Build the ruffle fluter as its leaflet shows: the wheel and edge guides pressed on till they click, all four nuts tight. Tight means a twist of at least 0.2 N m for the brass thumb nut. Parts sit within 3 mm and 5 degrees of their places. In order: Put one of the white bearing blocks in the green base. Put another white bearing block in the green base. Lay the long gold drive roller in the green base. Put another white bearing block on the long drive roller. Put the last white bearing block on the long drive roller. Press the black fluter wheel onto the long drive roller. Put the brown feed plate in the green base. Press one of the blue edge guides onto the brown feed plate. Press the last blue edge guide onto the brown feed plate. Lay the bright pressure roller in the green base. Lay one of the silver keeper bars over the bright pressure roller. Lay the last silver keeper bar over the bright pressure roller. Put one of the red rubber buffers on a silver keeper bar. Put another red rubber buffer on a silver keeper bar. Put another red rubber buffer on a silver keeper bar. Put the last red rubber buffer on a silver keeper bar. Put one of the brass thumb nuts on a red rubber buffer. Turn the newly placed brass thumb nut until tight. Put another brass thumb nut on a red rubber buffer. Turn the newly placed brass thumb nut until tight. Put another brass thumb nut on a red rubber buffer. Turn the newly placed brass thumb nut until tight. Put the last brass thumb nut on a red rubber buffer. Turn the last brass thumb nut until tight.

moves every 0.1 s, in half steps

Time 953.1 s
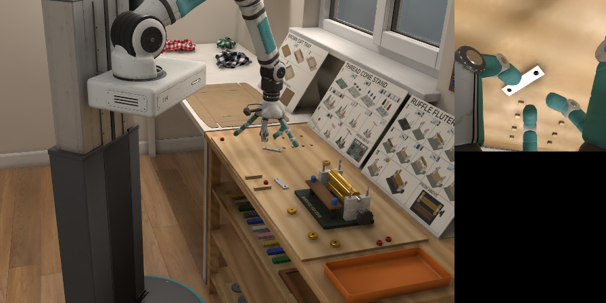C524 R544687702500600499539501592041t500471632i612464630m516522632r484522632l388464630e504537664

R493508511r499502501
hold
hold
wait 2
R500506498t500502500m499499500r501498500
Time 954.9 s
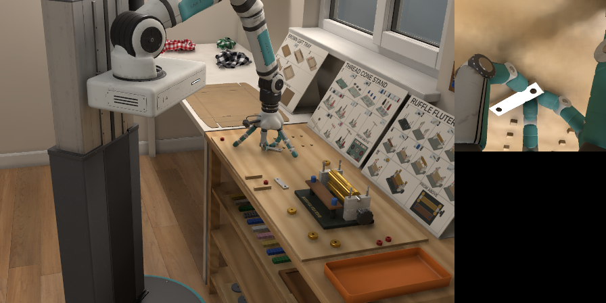C524 R544697703501600501538499593018t500481632i611464631m510513632r491513633l387463629e506546667

Rt500506497i496501503m497497497r502497497l505502505
R498502496i494502505l506502505
R498490496i493502506m498496497l506502505
R498472496i493502506r502496497l508502507
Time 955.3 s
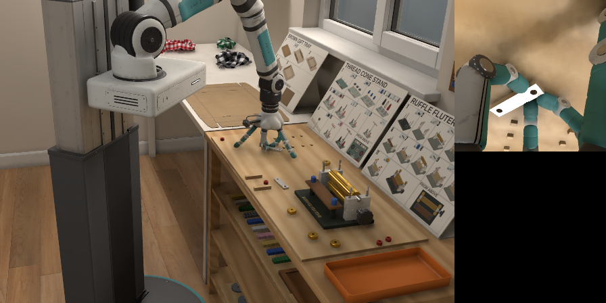C524 R544696703500600500538500593017t500483631i606466636m509514632r491514632l394466635e506545667

R501446492m498495497r502495496l506502504
R504422482500496498500
R514412460500490500500i498501501m499495498r502495497l503501502
R526412437500486500500l506502504
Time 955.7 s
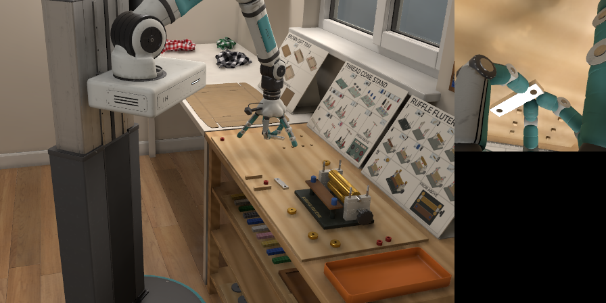C524 R546682698501600501534499594017t500483632i601467639m509513632r491513632l400468640e503533661

R538414412500482500500t500505497i498501501
R544420393500476500500i495501503l504501502
R547442385498474500500
R547464385498474500500i495502503l501500500
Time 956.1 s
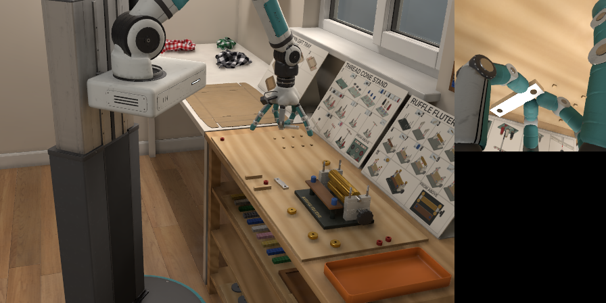C524 R555665677501600501518499598016t500483632i596468642m509513632r491513632l406470643e503520645

R549484385498474500500r501494497l503501501
R549494385498474500500
R549498385500474500500i498501501m499495497l504501502
R549498383500474498500
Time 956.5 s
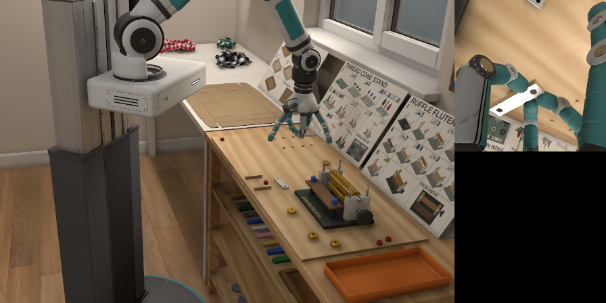C524 R566663652500600502498498600016t500483632i593470644m509513632r491513632l409471644e508519632

R547500383498474498500
R545500387498474498500
R542502399500478498500i498500501r501494496
R536504414500480500500
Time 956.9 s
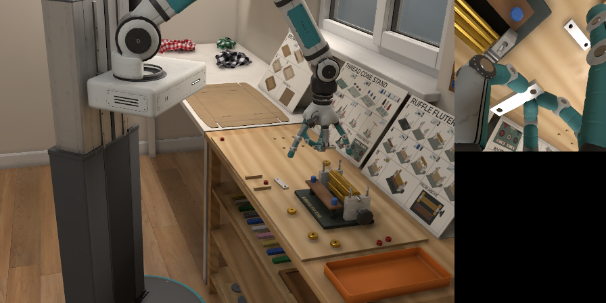C524 R577664628500600502480498598016t500483632i592470644m509513632r491513632l411471645e513521619

R524510439498486500500
R514514462498492498500
R504510483
hold
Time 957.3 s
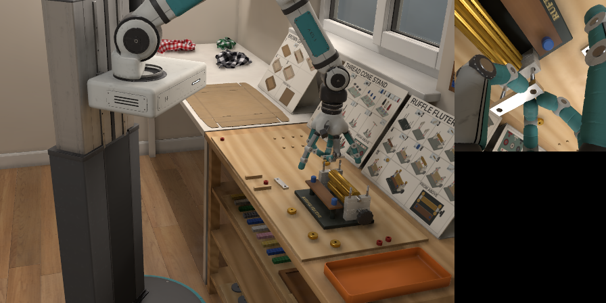C524 R581667618500600501472499596016t500483632i591470645m509513632r491513632l411471645e516525614

hold
Rm500494497
hold
R498498498504500500500
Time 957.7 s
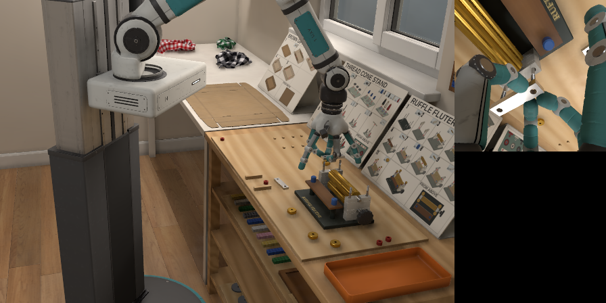C524 R581667618500600501473499596016t500483632i591470645m509513632r491513632l411471645e516524614

R498500498508500501500
R498502496508500503500
R498502496508498503500
R496504498
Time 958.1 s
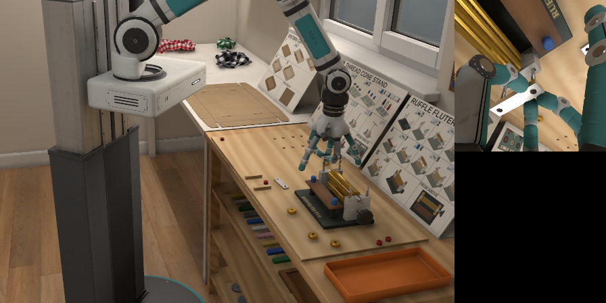C524 R581667618499600507472493596016t500483632i591470645m509513632r491513632l411471645e517525612

R496508498502500500500
R496508498
R498506498
R498502500
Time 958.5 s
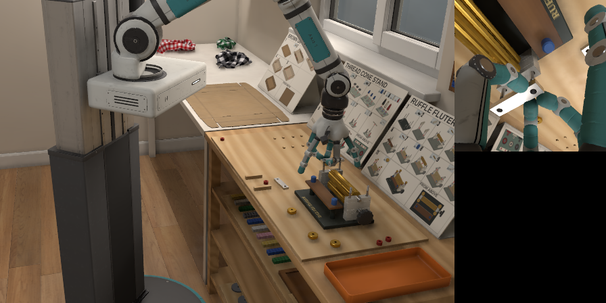C524 R581669618498600508472492596016t500483632i591470645m509513632r491513632l411471645e518527612

R498500500
Rm501494497r500493496
hold
R498498498
hold
R498500498
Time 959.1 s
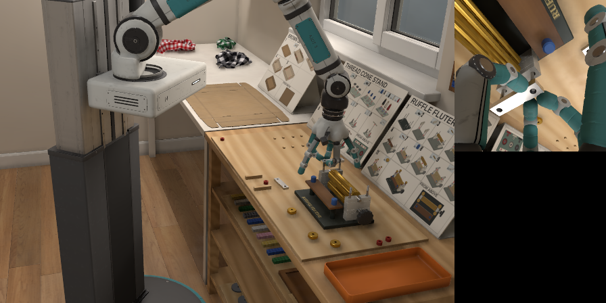C524 R581670618499600508472492596016t500482632i591470645m509513632r491513632l411471645e518527612

R498504500
R498510500
R498512498
R498510498
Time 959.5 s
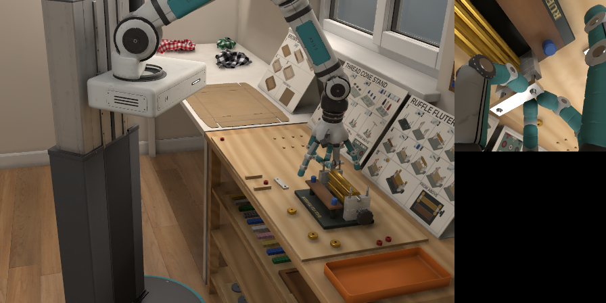C524 R581672618498600508472492596016t500482632i591470645m509513632r491513632l411471645e519528612

R498506498
R498504500
R498504498
hold
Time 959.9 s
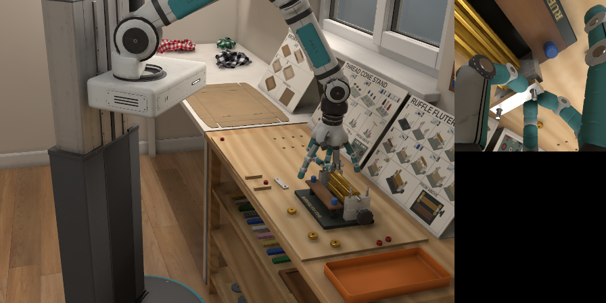C524 R581674618499600508472492596017t500482632i591470645m509513632r491513632l411471645e520530612

hold
hold
R498504498
R498510498
R498510500
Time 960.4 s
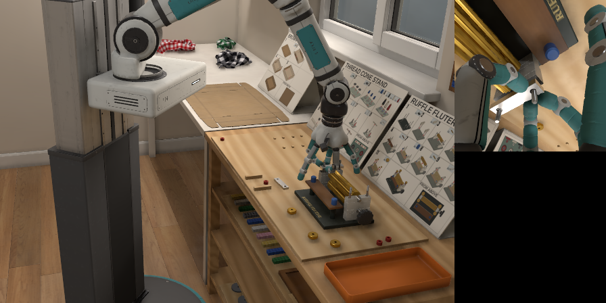C524 R581675618499600508472492596017t500482632i591470645m509513632r491513632l411471645e521531612

R498506500
R498504498m501495498r499494496
R498502498
hold
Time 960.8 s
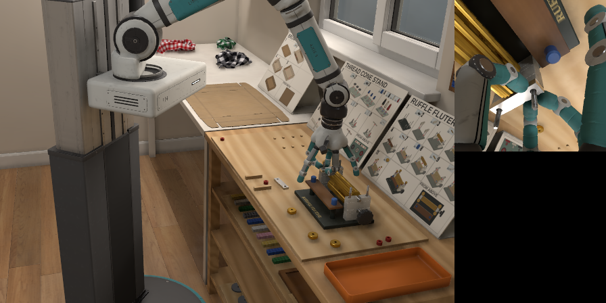C524 R581676618498600508472492596017t500482632i591470645m509513632r491513632l411471645e521531612

hold
hold
Rt500504497m501496498r500495497
Rt500501499m500499499r500498499
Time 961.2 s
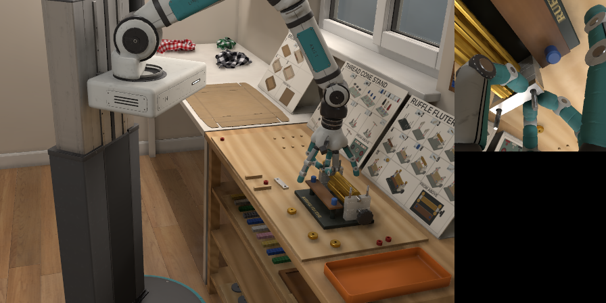C524 R581677618499600508472492596017t500482632i591470645m510513632r491513632l411471645e521532612

Rt500499500m500501500r500501500
R498496500r499501500
R498484500t500499500m501501500r499501500
R498468498t500499500r499501500
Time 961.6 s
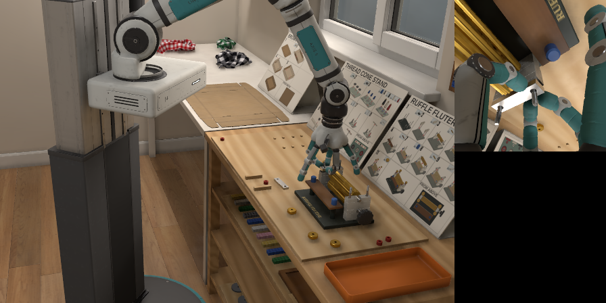C524 R581674618499600508472492596020t500481632i591470645m510514632r490514632l411471645e521531612

R496446498500502500500t500497500m503502500r498502500
R492434501500508500500t500493500i508497495m505506500r495506500l491497495
R487446507500520500500t500491500i513496492m506509500r494508500l487496492
R477468512498534500500i516495489l487496492
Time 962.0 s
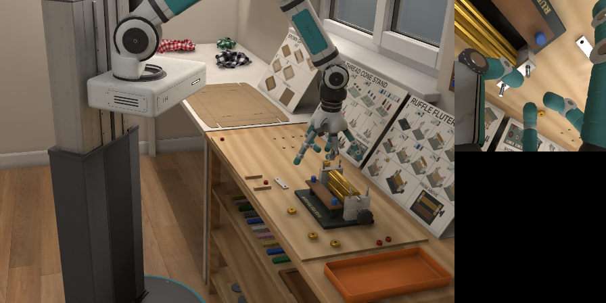C524 R579663619500600507483493598036t500473632i600467639m515521632r485520632l402468640e515522612

R468484517498552500500i512496491l487496491
R460494524498566500500i509497492l490497492
R456498526498574502500i506498495l492497493
R454498527498578502500r499501500l495498495
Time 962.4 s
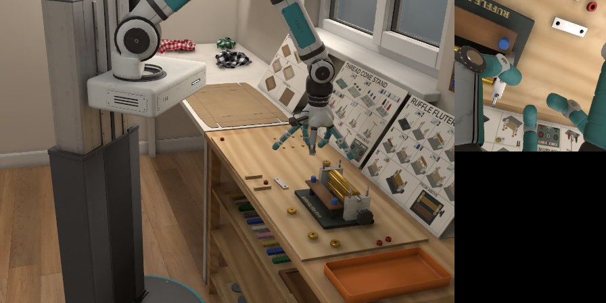C524 R571662624502600505533495594041t500471632i612464630m517523632r483523632l390464631e510517616

R454500527498578502500
R454506527498578502500i501500499l498500499
R454524527498578502500l499500500
R454544527498578502500
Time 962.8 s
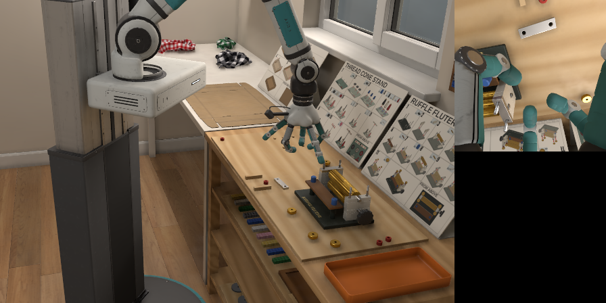C524 R561666630503600502580497560042t500471632i613463629m517523632r483523632l387463629e508515620

R455560529498578504500
R456570526500576504500
R460572522500570502500
R466566519500560502500
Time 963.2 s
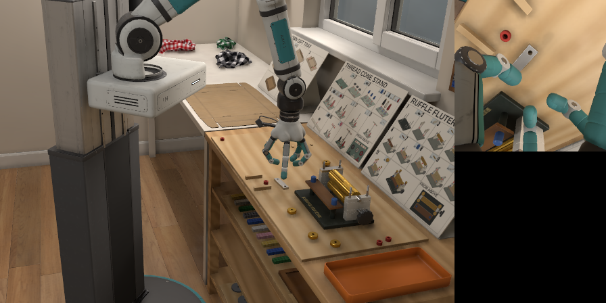C524 R553681636501600500600499510042t500471632i613463629m517523632r483523632l387464630e514523626

R475548514500542502500
R485530508500524500500
R492512503502510498500
hold
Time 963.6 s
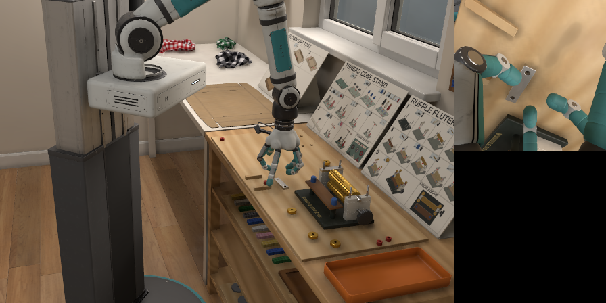C524 R550688638500600500600500493042t500471632i613463629m517523632r483523632l387464630e517528629

R498498498500500500500
hold
R498498500
R498498500
R498506500
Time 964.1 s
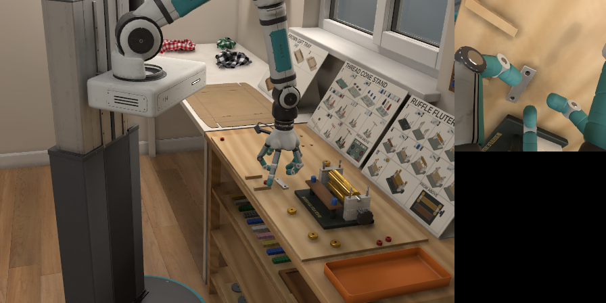C524 R550688638500600500600500493042t500471632i613463629m517523632r483523632l387464630e517529629

R498516498
R498530498
R498540500
R496536500
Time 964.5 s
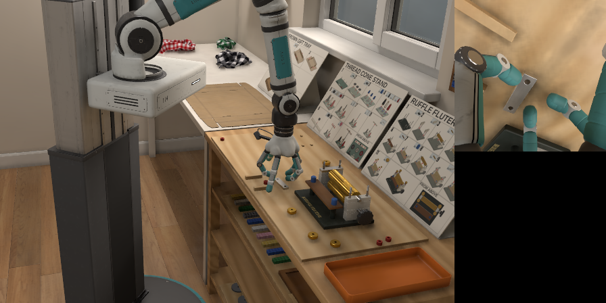C524 R550694638500600500600500493042t500471632i613463629m517523632r483523632l387464630e520534630

R496524500
R496510498
Rt500500501
Rm501500501r500500501
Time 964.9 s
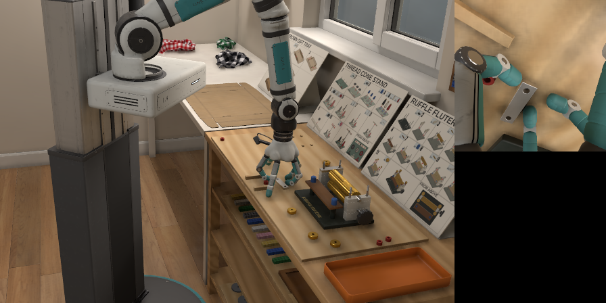C524 R550697638500600500600500493041t500471632i613463629m517523632r483523632l387464630e522536631

hold
Rt500501501m500499501r501500501
Rt500504501m498497501r503497501
Rt500504501
Rt500504501m498497501r503497501
Rt500503501m498496501r503496501
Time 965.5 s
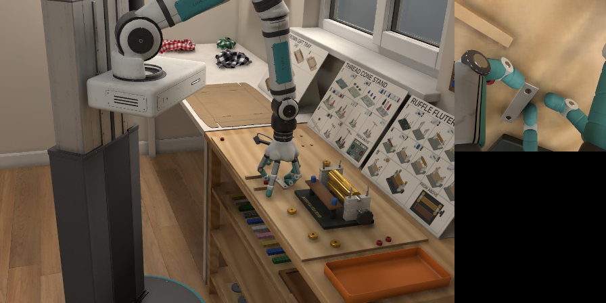C524 R550697638500600500600500493032t500476632i613463629m514520632r486520632l387464630e522536631

Rt500503501m497496501
Rt500503500m497496500r503496500
Rt500504500m497496500r503496500
Rm497496500r503496500
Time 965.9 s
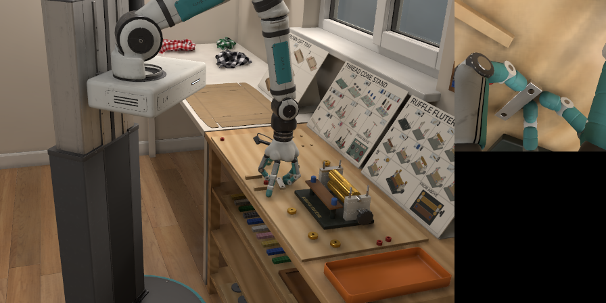C524 R550697638500600500600500493022t500481632i613463629m511515632r489515632l387464630e522536631

Rt500504501r502496501
Rt500498501m498497501r499501501
Rm498497501
Rt500501499i499500501m500500499r501499499
R496504498t500504498i496501504m499499498r502497498l502500502
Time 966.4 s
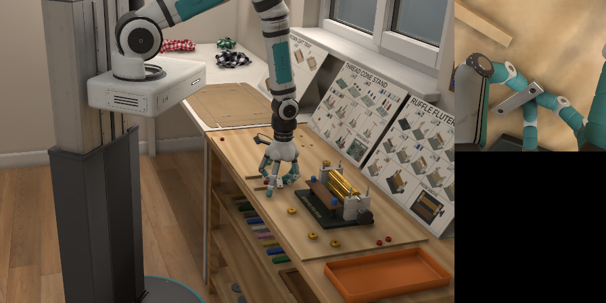C524 R550697638500600500600500493019t500481632i613463629m509512632r490514632l387464630e522536631

Rt500507497i494502505m498498498r503495498l505502505
Ri494502505m498497498l507502506
Ri494502505r502496498l507502506
Ri494502505m498496498l506502505
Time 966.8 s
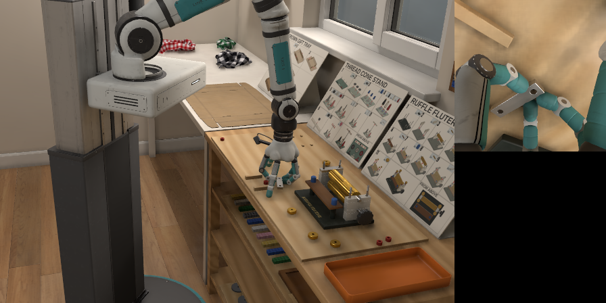C524 R550697638500600500600500493017t500483631i609465633m509513631r491514632l391465633e522536631

Rl506502505
Ri494502505l508503506
hold
Ri502499499l498499498
Ri502499498l498499498
Rl500499500
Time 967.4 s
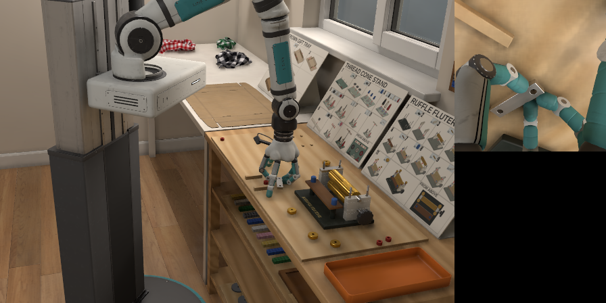C524 R550697638500600500600500493017t500483632i610464632m509513632r491514632l391465632e522537631

Ri503499497m499496498l502500502
hold
Rt500504498i501500500l501501501
Rm499498499l500501500
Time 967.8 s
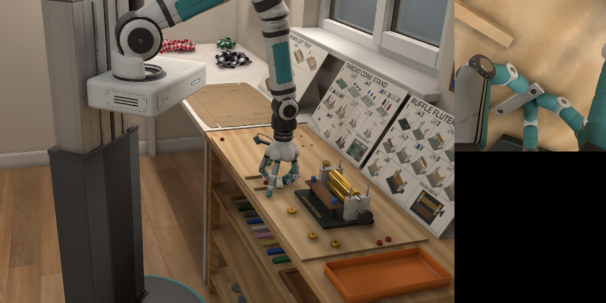C524 R550697638500600500600500493017t500483631i613463629m509513632r491514632l391464633e522536631

hold
hold
Ri502499498r501497498l502500502
hold
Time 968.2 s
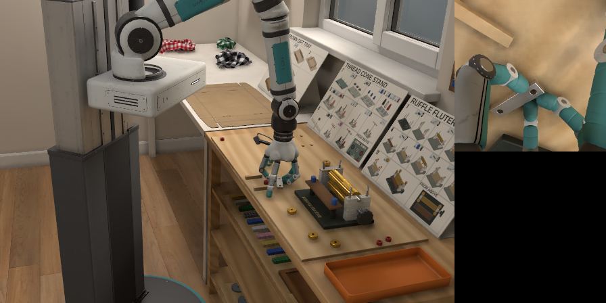C524 R550697638500600500600500493017t500483631i611464631m509513631r491514631l391464632e522536631

hold
R498488498
R498470498502502500500l500499500
R503444494502504500500l498500499
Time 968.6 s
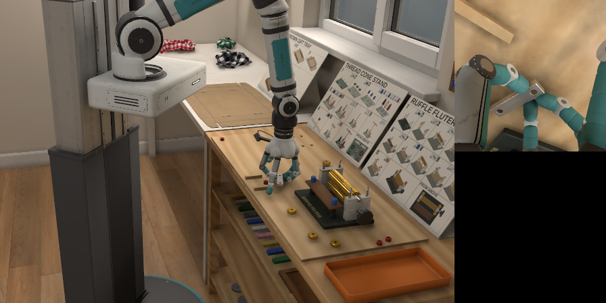C524 R550693638500600500600500493017t500483631i613463629m508514632r491514632l392464633e520534630

R509422485500508500500
R525412465500518500500
R543412446500530502500
R563414426500544502500
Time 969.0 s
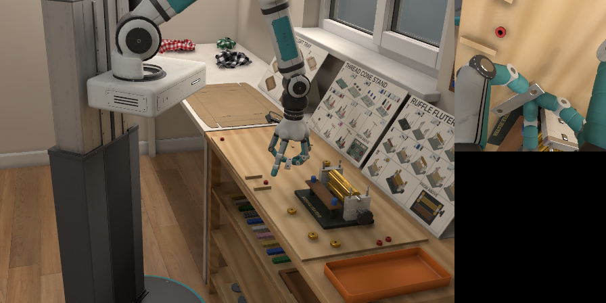C524 R558674629500600501597500475017t500483631i613463629m508514632r491514632l390465632e513521623

R576420412500552500500
R581442406498556500500
R581466404498556500500
R581484404500556500500
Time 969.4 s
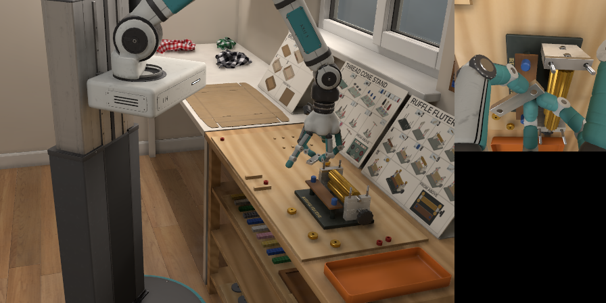C524 R576664608500600501578501438017t500483631i613463629m508514632r491514632l390465632e512519611

R581496406500556500500
R583500405498556500500
R579500406498554500500
R570504415498550498500
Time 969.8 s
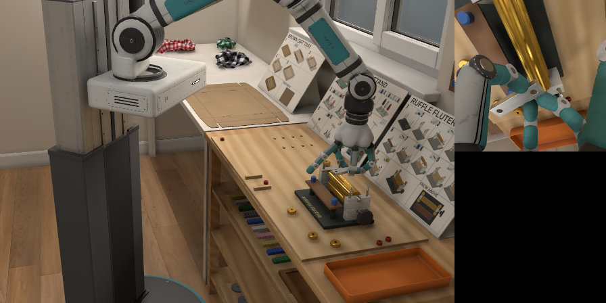C524 R594664588499600501546501411017t500483631i613463629m508514632r491514632l390465632e519530600

R559508428500542498500
R541514450500530498500
R525518469498518498500
R511512487
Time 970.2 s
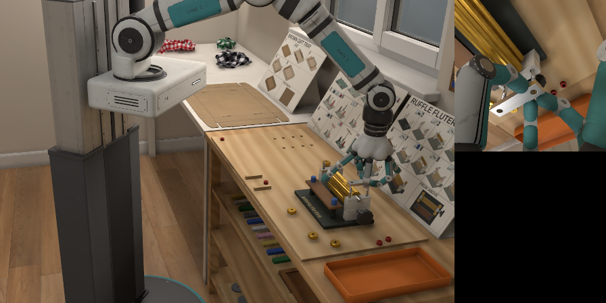C524 R602667578499600500527500404017t500483631i613463629m508514632r491514632l390465632e524540595

hold
hold
hold
R496498500498500498500
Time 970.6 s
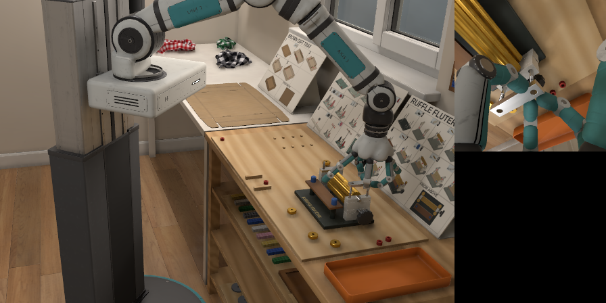C524 R602668578500600500527500404017t500483631i613463629m508514632r491514632l390465632e524541594

R496500500496502498500
R496498500496502498500
R494500501496500498500
R496504500
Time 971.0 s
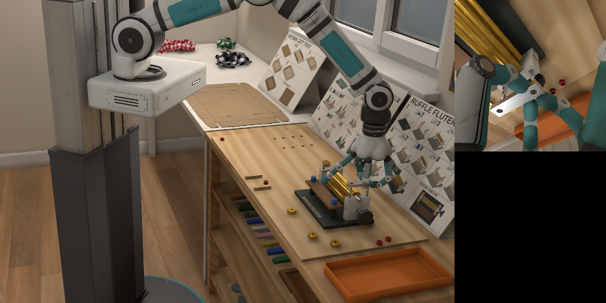C524 R602668578501600497526497404017t500483631i613463629m508514632r491514632l390465632e524540595

R498508498
R498508498
R498504498
R498502498
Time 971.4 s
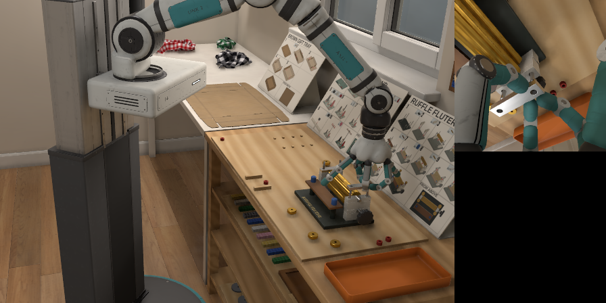C524 R602670578501600497527496404017t500483631i613463629m508514632r491514632l390465632e525541595

hold
hold
R498498500
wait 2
R496504498
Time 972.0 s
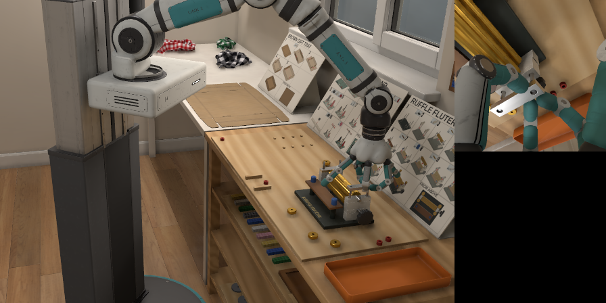C524 R602670578501600497527496404017t500483631i613463629m508514632r491514632l390465632e525541595

R496510498
R498512498
R498510500
R496508500
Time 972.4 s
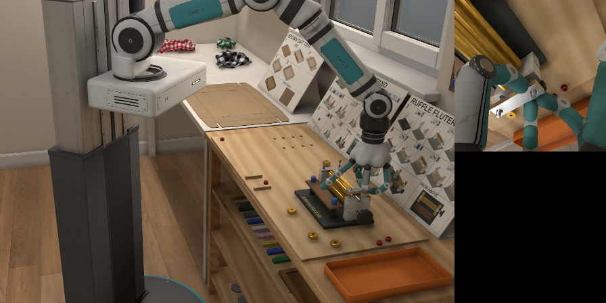C524 R602673578501600497527496404017t500483631i613463629m508514632r491514632l390465632e526543595

R498506498
R498502498
R498500498
hold
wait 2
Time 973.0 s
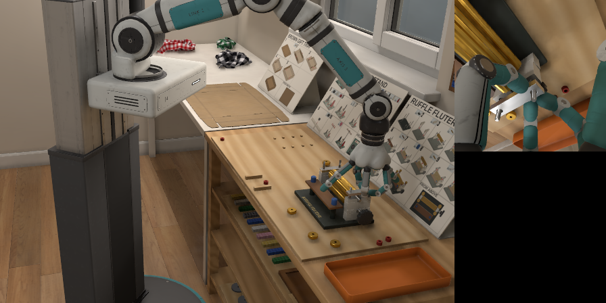C524 R602674578501600497527496404017t500483632i613463629m508514632r491514632l390465632e526544595

R498504500
R498508500
R498508498
R498506498
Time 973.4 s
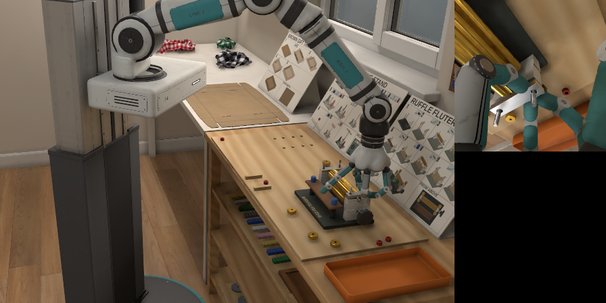C524 R602676578501600497527496404017t500483632i613463629m508514632r491514632l390465632e526545595

R496504498
R498502500
R498500500
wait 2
Rt500502499m500499499r501498499l501500501
